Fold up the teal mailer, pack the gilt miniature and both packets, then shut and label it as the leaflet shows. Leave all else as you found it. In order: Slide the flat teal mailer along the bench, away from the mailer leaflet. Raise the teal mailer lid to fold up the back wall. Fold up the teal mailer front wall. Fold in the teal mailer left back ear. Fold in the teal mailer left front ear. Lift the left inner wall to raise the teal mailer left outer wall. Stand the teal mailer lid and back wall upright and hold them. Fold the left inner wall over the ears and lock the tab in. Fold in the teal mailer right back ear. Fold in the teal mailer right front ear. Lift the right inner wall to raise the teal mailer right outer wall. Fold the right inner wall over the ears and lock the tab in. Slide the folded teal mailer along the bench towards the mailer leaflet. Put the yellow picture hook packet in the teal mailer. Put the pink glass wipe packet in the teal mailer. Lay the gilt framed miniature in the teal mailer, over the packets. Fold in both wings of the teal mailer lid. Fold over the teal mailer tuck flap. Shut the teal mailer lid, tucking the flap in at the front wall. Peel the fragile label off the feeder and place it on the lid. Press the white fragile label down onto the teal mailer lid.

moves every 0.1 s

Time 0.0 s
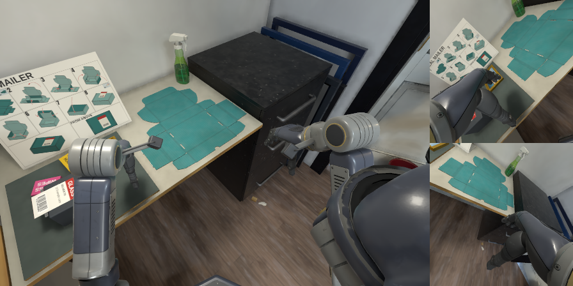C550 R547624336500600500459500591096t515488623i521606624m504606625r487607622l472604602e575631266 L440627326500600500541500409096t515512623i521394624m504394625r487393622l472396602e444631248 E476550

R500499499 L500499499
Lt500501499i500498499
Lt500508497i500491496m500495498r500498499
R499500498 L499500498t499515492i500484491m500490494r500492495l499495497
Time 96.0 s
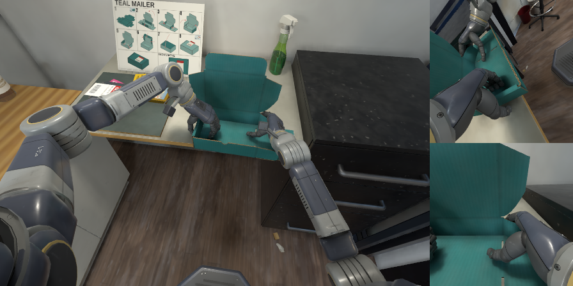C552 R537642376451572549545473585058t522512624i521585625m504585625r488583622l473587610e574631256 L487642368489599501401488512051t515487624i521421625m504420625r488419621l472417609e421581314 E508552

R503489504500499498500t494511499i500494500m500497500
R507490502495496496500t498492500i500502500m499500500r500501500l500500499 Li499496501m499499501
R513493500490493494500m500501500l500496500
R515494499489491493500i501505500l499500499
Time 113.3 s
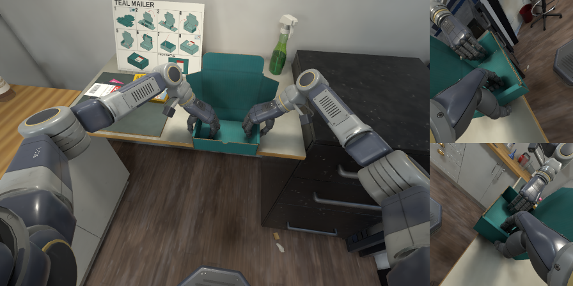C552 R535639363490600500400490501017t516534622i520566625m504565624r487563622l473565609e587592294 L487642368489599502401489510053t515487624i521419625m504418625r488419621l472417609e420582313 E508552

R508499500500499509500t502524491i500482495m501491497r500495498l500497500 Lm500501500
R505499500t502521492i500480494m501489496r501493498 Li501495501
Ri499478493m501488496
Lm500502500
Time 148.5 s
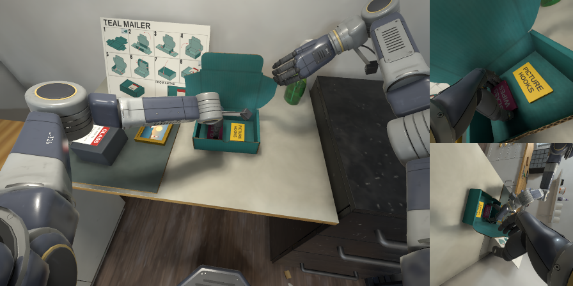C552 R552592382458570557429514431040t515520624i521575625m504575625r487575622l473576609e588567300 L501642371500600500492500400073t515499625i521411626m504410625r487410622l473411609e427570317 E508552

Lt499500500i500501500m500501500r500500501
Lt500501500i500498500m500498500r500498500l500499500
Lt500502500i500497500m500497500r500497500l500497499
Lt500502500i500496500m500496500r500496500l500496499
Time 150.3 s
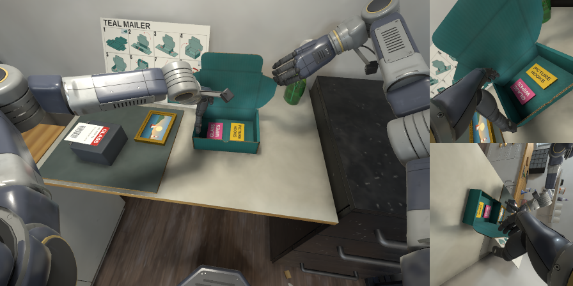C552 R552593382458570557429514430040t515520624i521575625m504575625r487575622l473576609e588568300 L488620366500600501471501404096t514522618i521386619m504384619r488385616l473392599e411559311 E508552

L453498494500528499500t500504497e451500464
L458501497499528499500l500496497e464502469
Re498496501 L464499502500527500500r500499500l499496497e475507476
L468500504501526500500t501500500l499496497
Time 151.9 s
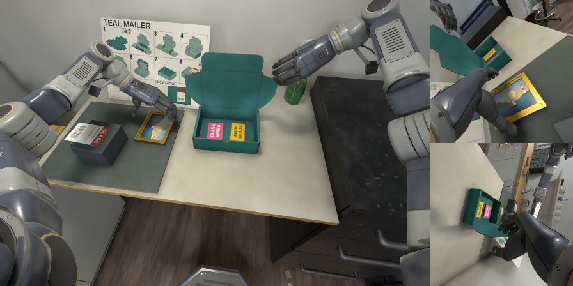C552 R552592382458570557430514431040t515520624i521575625m504575625r487575622l473576609e588567299 L445630374504600499401504516096t515524616i521383617m504381618r488381615l472387596e408575307 E508552

hold
hold
hold
L501499498
L501499498
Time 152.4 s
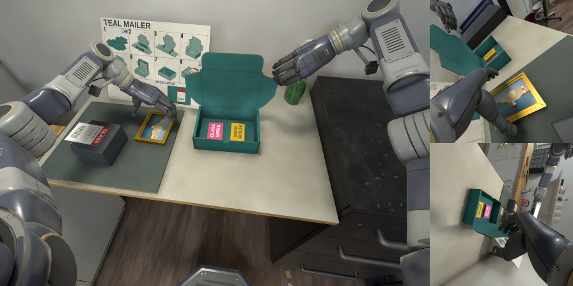C552 R552592382458570557429514431040t515520624i521575625m504575625r487575622l473576609e588567300 L445630374503600499401504516096t515524616i521383617m504381618r488381615l472387596e408575307 E508552

hold
hold
L501507498
L501516497
L500519497500501501500
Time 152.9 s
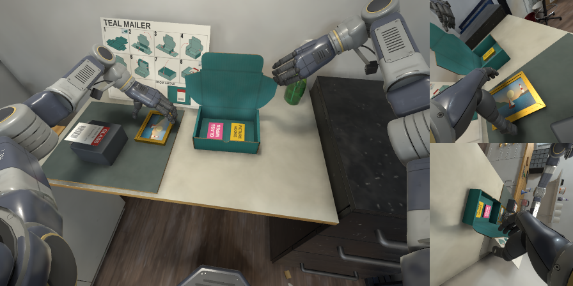C552 R552592382458570557429514431040t515520624i521575625m504575625r487575622l473576609e588567300 L446633374504600499401504516096t515524616i521383617m504381618r488381615l472387596e408577307 E508552

L500518497
L501517498
L501515498
L500508498
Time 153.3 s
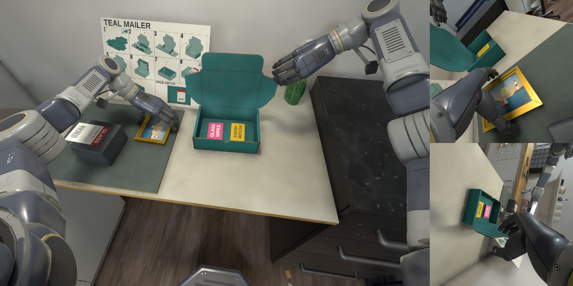C552 R552592382458570557429514431040t515520624i521575625m504575625r487575622l473576609e588567300 L446641373503600499401503517096t515524616i521383617m504381618r488381615l472387596e410580307 E508552

hold
hold
hold
Lt500493504i500507505m500510505r500509505l500514509
Lt500488507i500511507m500513507r500512507l500517511
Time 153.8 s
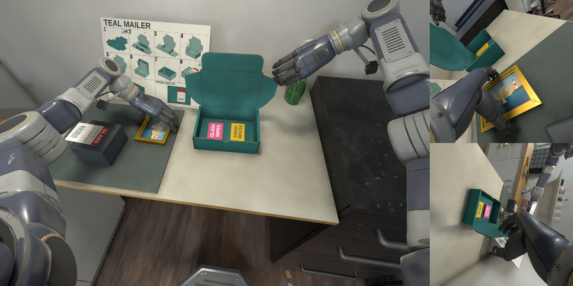C552 R552592382458570557430514431040t515520624i521575625m504575625r487575622l473576609e588567300 L445642373503600499401503517096t515523617i521383618m504383619r488383616l472390598e410581307 E508552

Li500512507m500513506r500512506
Li500514505m500512503r500511503l500509504
Lt500495501i500504501m500500499r500499500l500495497
Lt500482504i500508502m500501500r500502501
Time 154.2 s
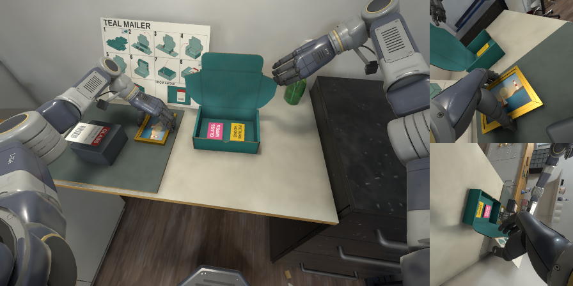C552 R552592382458570557429514431040t515520624i521575625m504575625r487575622l473576609e588567300 L445642373503600499401503517096t516518621i521394624m504394625r488394621l473405607e410581307 E508552

Lt500468505i500511503m500503500r500503501
Lt500467504i500515504m500507501r500503501
Lt500469504i500517505m500509502r500504501
L502500498
Lt500472503i499519505m500510501
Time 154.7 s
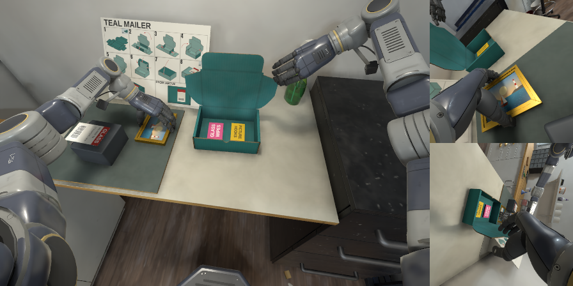C552 R552592382458570557429514431040t515520624i521575625m504575625r487575622l473576609e588567300 L445642373502600499401503517096t515512622i521391623m504392625r487392621l472398603e410581307 E508552

Lm500510501
hold
L502497498
L502490498500500499500
L501484499
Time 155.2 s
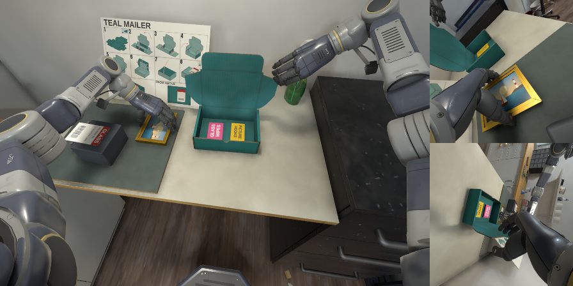C552 R552593382458570557429514431040t515520624i521575625m504575625r487575622l473576609e588567300 L446640373503600499402503517096t517511623i520390622m504391624r487391621l472398603e409580307 E508552

L500482499t497473503r501507502e499490502
L500485498
hold
Lt496473503i500521506
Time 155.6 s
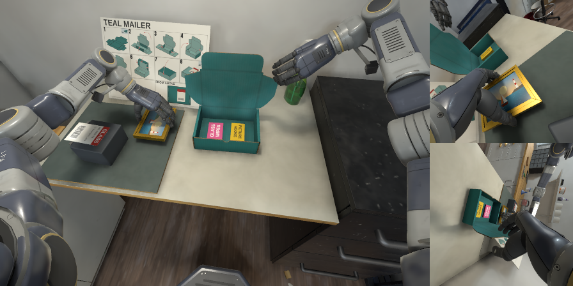C552 R552592382458570557430514431040t515520624i521575625m504575625r487575622l473576609e588567300 L445635373503600499402503517096t517512623i520390622m504391624r487391621l472398603e408577307 E508552

hold
hold
L501479498500499500500
L503462497500496500500
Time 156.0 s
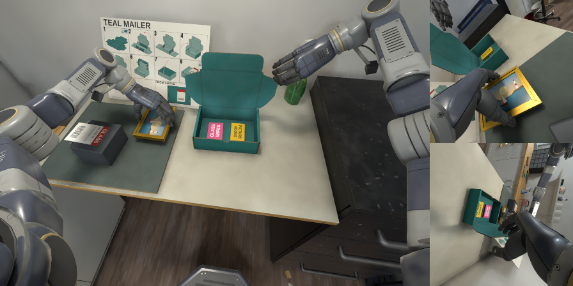C552 R552592382458570557430514430040t515520624i521575625m504575625r487575622l473576609e588567299 L446632373503600499401503516096t515512623i521390623m504391624r488391621l472398603e407576306 E508552

L510463494500487501500e482486488
L518475491500477501500e476493482
L522486490500471500500e476497480
L524493490500470500500t497474503i500520505e479498479
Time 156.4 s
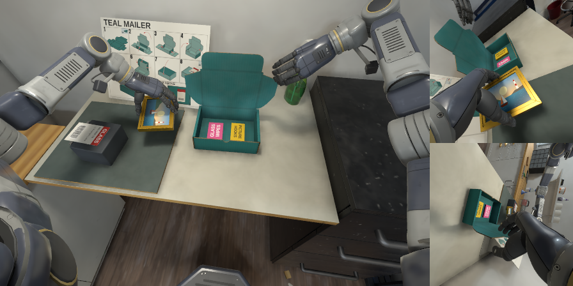C552 R552592382458570557429514431040t515520624i521575625m504575625r487575622l473576609e588567300 L452620371502600500401502486096t515512623i521390623m504391624r488391621l472398603e397572299 E508552

L524497490500470500500e484494484
L525499491501470500500e488490488
L527499492500470500500e493482494
L529498492500470500500e500473503
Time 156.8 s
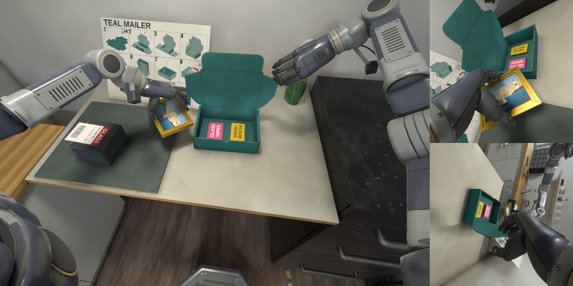C552 R552592382458570557430514430040t515520624i521575625m504575625r487575622l473576609e588567300 L463620367501600501417501444096t514512623i521391623m504391624r488391621l472398603e392567293 E508552

L530498492500471500500e508469510
L532499493500473499500e514476515
L536499495500474499500e523490523
L540499496500474499500t498474503i499519505r500508502e530498528
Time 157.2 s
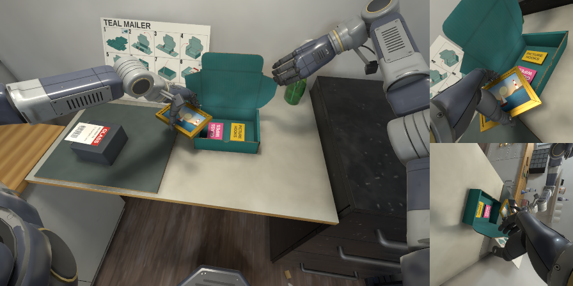C552 R552592382458570557429514431040t515520624i521575625m504575625r487575622l473576609e588567300 L477620365500600501446501416096t514512623i521391623m504391624r488391621l472398603e397557299 E508552

L544497499501476499500e539499532
L545497500501479500500e545498532
L545498501501482500500e548499529
L544499501501484500500e550502525
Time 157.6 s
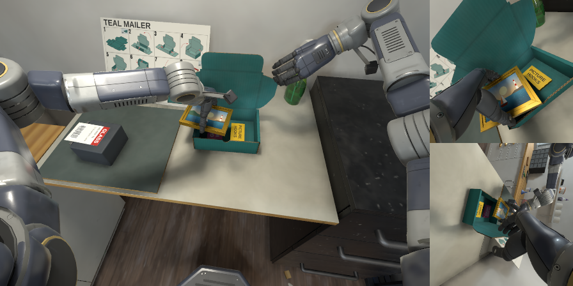C552 R552592382458570557429514431040t515520624i521575625m504575625r487575622l473576609e588567300 L496620366500600502476502403096t514512623i521391623m504391624r487391621l472398603e415556312 E508552

L541505504501487500500e548505520
L535514508501490500500
L522513506500494500500
L508505502
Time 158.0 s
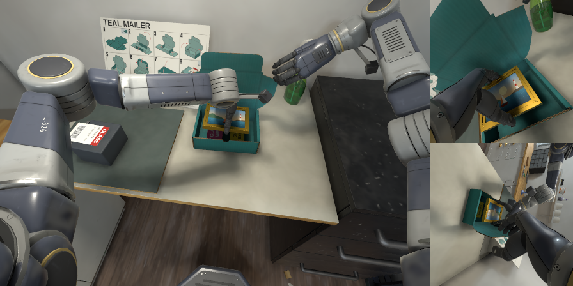C552 R552592382458570557429514431040t515520624i521575625m504575625r487575622l473576609e588567300 L511624368500600502491502400096t515512623i521391623m504391624r487391621l472398603e433559319 E508552

Lt499475503m501512502r501509502
hold
hold
L500499499501500500500
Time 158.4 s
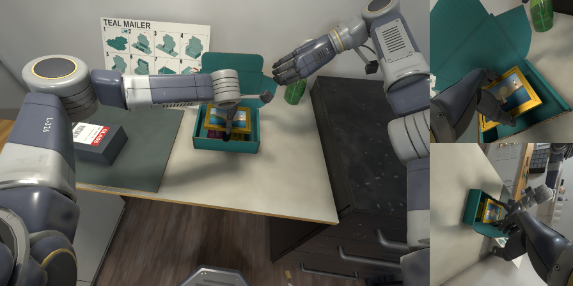C552 R552592382458570557429514431040t515520624i521575625m504575625r487575622l473576609e588567300 L511624369500600503491503400096t515512623i521391623m504392625r487392621l472398603e433559319 E508552

L500502499
L500512498500501500500
L499521499
L499525499e502513500
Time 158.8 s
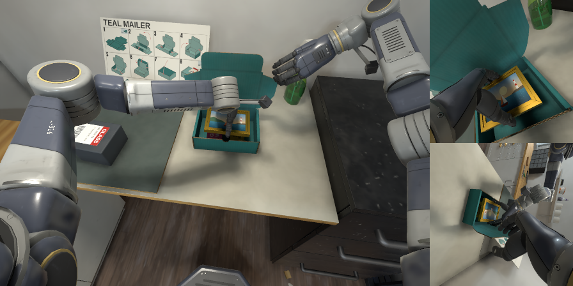C552 R552592382458570557429514431040t515520624i521575625m504575625r487575622l473576609e588567300 L511629369500600503491503400096t515512623i521391623m504392625r487392621l472398603e433563320 E508552

L499522499e503512500
L499516498t497476503m501511501e502509500
L499511499e501506500
L500507499
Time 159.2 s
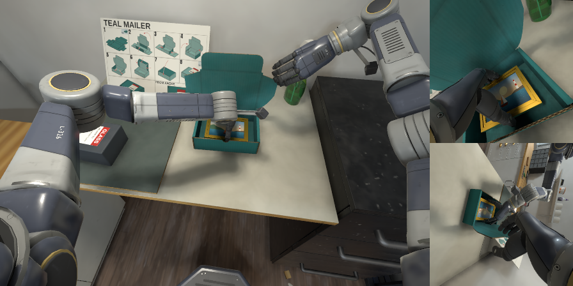C552 R552593382458570557429514431040t515520624i521575625m504575625r487575622l473576609e588567300 L511638369500600503491503400096t515512623i521391623m504392624r488392621l472398603e434567320 E508552

L500506499
hold
hold
L499500499t497479503i499517504m501510501r500507502
Lt499490502i500508503m500504501r500503501
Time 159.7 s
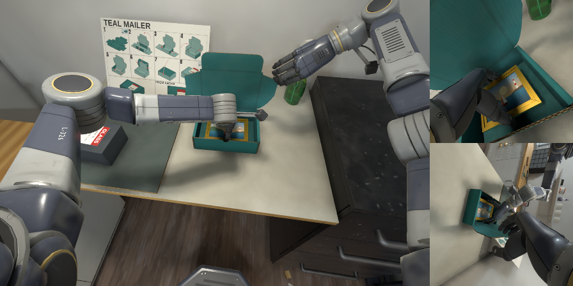C552 R552592382458570557429514431040t515520624i521575625m504575625r487575622l473576609e588567300 L511639369500600503491503400096t515513622i521391622m504392624r487392621l472398603e434568320 E508552

Lt500501500i500499500m500499500r500499500
Lt500502500i500498499m500498499r500498499l500498499
Lt500502500i500496498m500497498r500497498l500496498
Lt500502500i500497498m500495497r500496497l500495497
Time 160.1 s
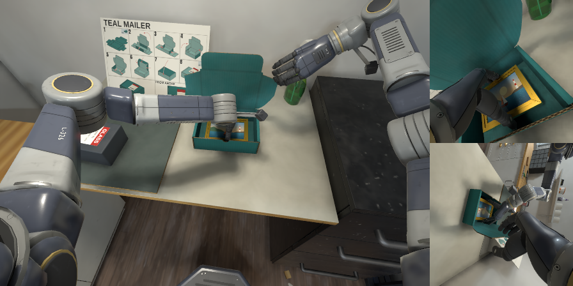C552 R552592382458570557429514431040t515520624i521575625m504575625r487575622l473576609e588567300 L511639369500600503491503400096t515517621i521388622m504391624r487389619l472395602e434568320 E508552

Lt500504497i500497497m500493496l500495497
L500500499i501495496m500494496r500499500
Lt500502498i501494495m499494496r500502501l500499500
Lt500500499i501494494m499494497
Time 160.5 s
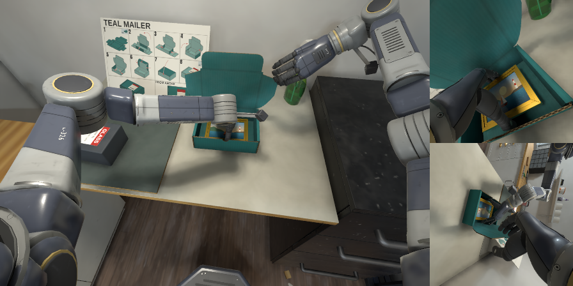C552 R552592382458570557429514431040t515520624i521575625m504575625r487575622l473576609e588567300 L511640369500600503491503400096t515517620i521384619m504388621r487388619l472392600e435568320 E508552

Li500501499r500501501
Li500506503m500496499l500499499
Lt500494502i500511506m500500501
Lt500483504i500515506m500503501
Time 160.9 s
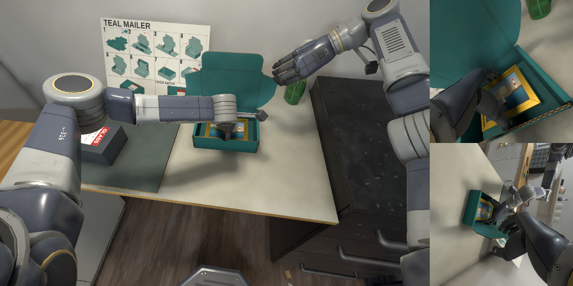C552 R552592382458570557429514431040t515520624i521575625m504575625r487575622l473576609e588567300 L511640369500600503491503400096t515514621i521390621m504387621r487388619l472391599e435568320 E508552

Lt500476505i499515505m500505501r500504502l500503502
Lt500485503i499511503m500503500
L499492499t501491502i499509503m500501500l500503503
L499482500t501493502i500508503r500504501
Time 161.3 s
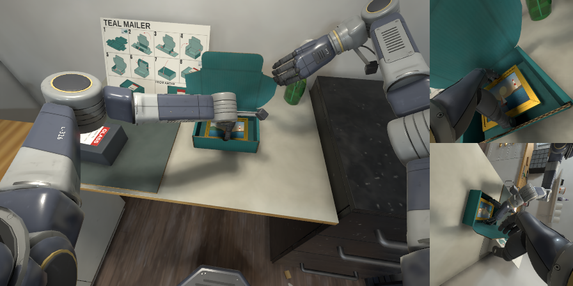C552 R552593382458570557429514431040t515520624i521575625m504575625r487575622l473576609e588567300 L511637369500600503491503400096t515512622i521391622m504390621r487390621l472394601e434567320 E508552

L500476500t500493501m500499500
L500474499t499494501i500506502r500502501e499485501
L499474498t499496501i500505502m500498500r500501500e499485500
Re497498502 L499474498t499499500i500504501e498487500
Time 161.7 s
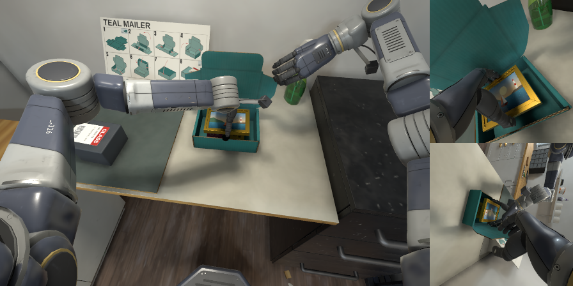C552 R552592382458570557429514431040t515520624i521575625m504575625r487575622l473576609e588567300 L511627369500600503491503400096t515512622i521390622m504388621r487390621l473397603e433561319 E508552

L500482499t499500500e501491500
L500493499t499500500i500503501m500499500r501500500
Lt499499500i500503501
Lt499497501i500504502m500500501l499499500
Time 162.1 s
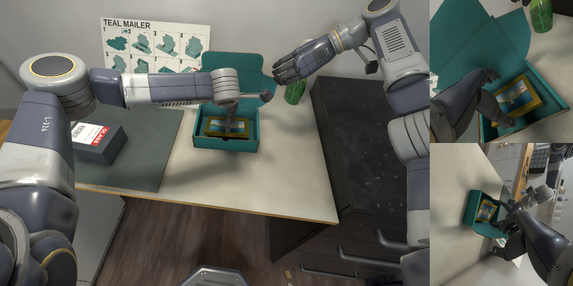C552 R552592382458570557429514431040t515520624i521575625m504575625r487575622l473576609e588567300 L511623369500600503491503400096t515513622i521393623m504387621r488391620l473397603e433559319 E508552

Lt500504499i500497499m500502502r500498499l500496498
hold
Ll500496497
L499500499l499496498
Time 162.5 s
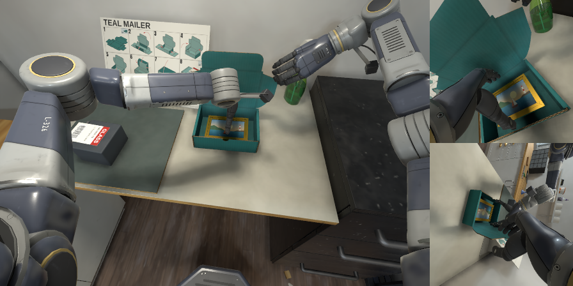C552 R552592382458570557429514431040t515520624i521575625m504575625r487575622l473576609e588567300 L511623369500600503491503400096t515516621i521390622m504389623r488389620l473394601e433559319 E508552

hold
L499500499
hold
hold
L483486498503508501500t501494503i500506503m500506502r499507502l500505504
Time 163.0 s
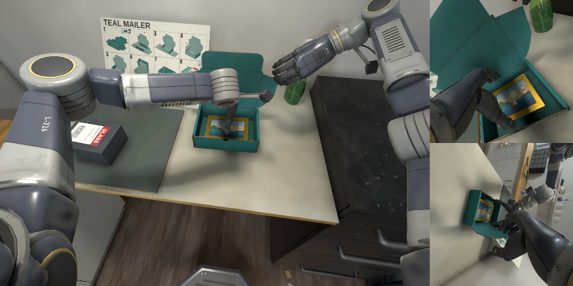C552 R552592382458570557429514431040t515520624i521575625m504575625r487575622l473576609e588567300 L511624369500600503491503400096t515517621i521390622m504389623r488389619l472391599e433559319 E508552

L468473497507517503500t500489504i500512504m500512502r499513502l501509506
R498499497500500500500 L463472498510524504500t500488503i500512503m500512502r500512502l501510506e451482480
L467479498511529505500t500490502i500509501m500510501r500511501l501508504e452485476
R499499498 L470483499512531506500t500495500i500511500m500512500r500512500l500506503e455488473
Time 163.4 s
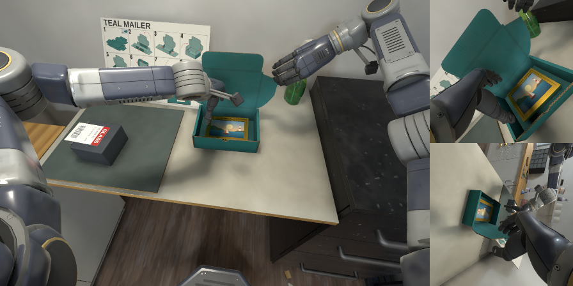C552 R552592382458570557430514430040t515520624i521575625m504575625r487575622l473576609e588567300 L497614369497599517457514411087t515504624i521403626m504402625r488402622l472401605e413552311 E508552

L473484500512531506500t500499500i500511500m500512500r500511500l500508504e461488472
L477486501511528505500t500499500i500511500m500512500r500511500l500507503e471486475
L480488502510525504500t500491500i500511500m500512500r500512500l500509502e477494479
L482489502509523504500t500488500i500511500m500512500r500512500l500513501e479505482
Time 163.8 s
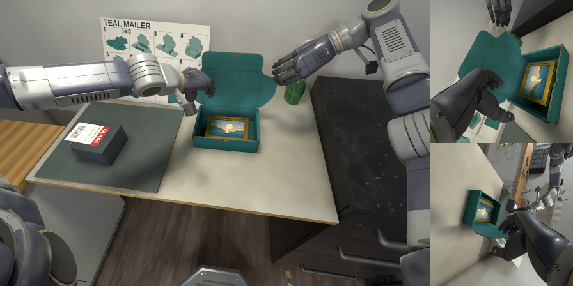C552 R552592382458570557429514430040t515520624i521575625m504575625r487575622l473576609e588567300 L487607370500594534423522440069t515501625i521417626m504417625r487417622l472411609e399547300 E508552

L484490503508522504500t500489500i500505500m500505500r500505500l500512500e484513487
L486490505509521504500t500489500i500505500m500504500r500504500l500504500e486526490
L487491505509521504500t500489500m500502500l500503500e488547493
L485490505509524505500t500498500e494560495
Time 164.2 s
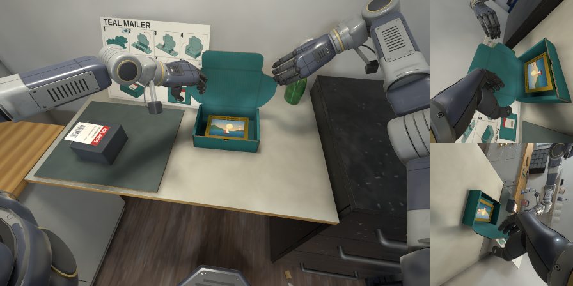C552 R552592382458570557429514430040t515520624i521575625m504575625r487575622l473576609e588567300 L480602373508589545407523470047t515486625i521425626m504425625r487425622l472421609e392558294 E508552

L483489506510527506500t500499500l500501500
L482488508512530506500t500497500i500502500m500501500l500501500
L483487510513532506500t501487498i500506499m500503499
L486488512513532506500t500499500i500501500m500501500
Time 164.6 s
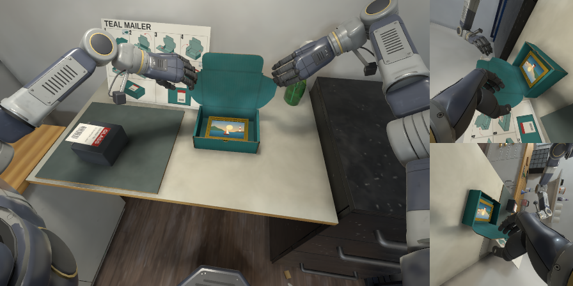C552 R552593382458570557429514430040t515520624i521575625m504575625r487575622l473576609e588568300 L473598377522582553403516516039t515481624i521428625m504426625r487425622l472423609e395575295 E508552

L489490515513532506500t500499500i500498500m500499500e523495525
L493492518513532507500e530486531
L497492520513532507500e538480533
L501494519511527506500
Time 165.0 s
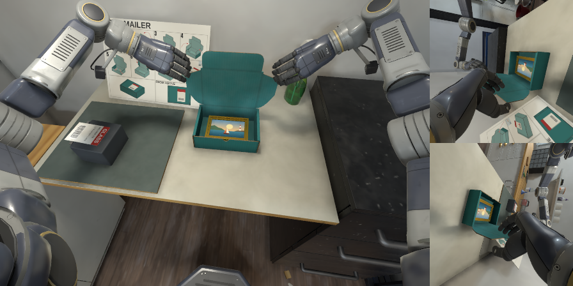C552 R552592382458570557429514431040t515520624i521575625m504575625r487575622l473576609e588567300 L470593385542574552421501562040t515480624i521426625m504426625r487425622l472423609e406570307 E508552

L503497516509521505500
L503498514508518504500
L503498512507515504500t500501500
L503498506504508503500
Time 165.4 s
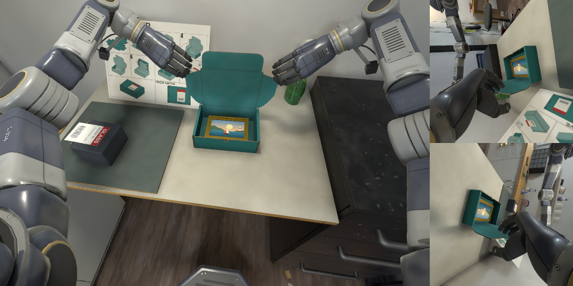C552 R552592382458570557429514431040t515520624i521575625m504575625r487575622l473576609e588567299 L471593392552571547442489581040t515480624i521426625m504426625r487425622l472423609e424562316 E508552

hold
hold
hold
L499500498500500500500
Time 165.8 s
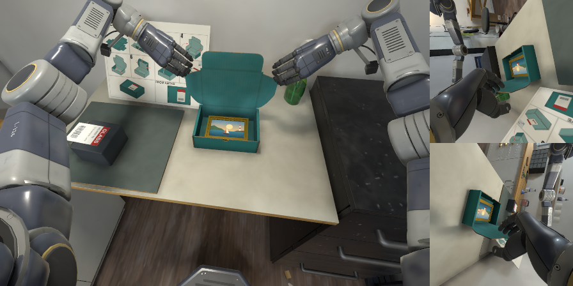C552 R552592382458570557429514430040t515520624i521575625m504575625r487575622l473576609e588567300 L472592392552571547444488582041t515481624i521426625m504426625r487425622l472423609e426561317 E508552

R498501499 L502501497
R492506502 L509505496
R486510504499500501500 L514511495
R484512505 L515513496501500500500
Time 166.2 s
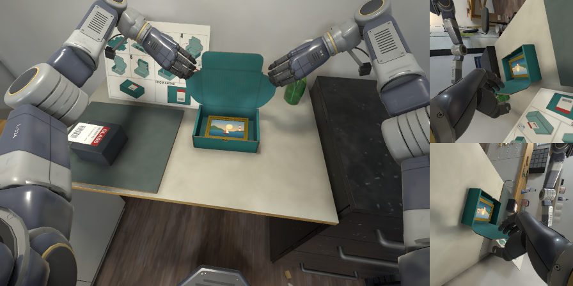C552 R549595383457570557429513430040t515520624i521575625m504575625r487575622l473576609e585568301 L475595392553571547444488582041t515481624i521426625m504426625r487425622l472423609e425563317 E508552

R485513504499501500500 L513514496
R488516501 L511516496
R492517500500502500500 L509516497500499500500
R494511497500508500500 L507510496500492500500e488509496
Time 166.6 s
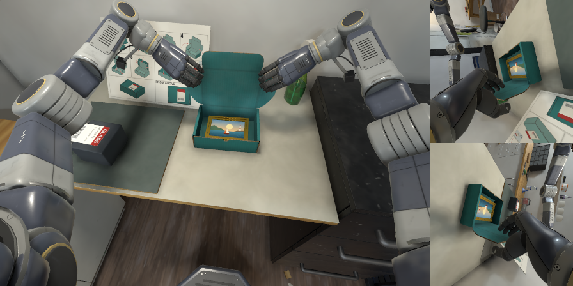C552 R544602385458571556428512431040t515520624i521575625m504575625r487575622l473576609e582571302 L480602391552571547444487582041t515481624i521426625m504426625r487425622l472423609e425568317 E508552

R496503494500515500500 L505503495500485500500e474509489
R496499491500517500500 L503499492500483500500
R496498491500518500500 L502498491500483500500
R496498492500518500500e517514485 L502498492500482500500
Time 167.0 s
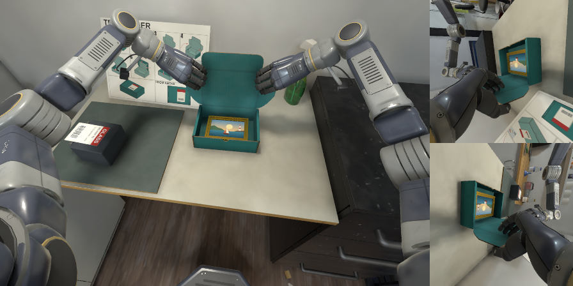C552 R542603383474572565414513451041t515519624i521575625m504575625r487575622l473576609e592581295 L481603390539571558426487566041t515481624i521426625m504426625r487425622l472423609e413572311 E508552

R495499493500517500500e515510486 L503499492500482500500t500499500
R495499493500517500500 L504499492501483500500
R494499493500518500500 L504499492501483500500
R493499494500518500500 L505499493500482500500t500497500e489492493
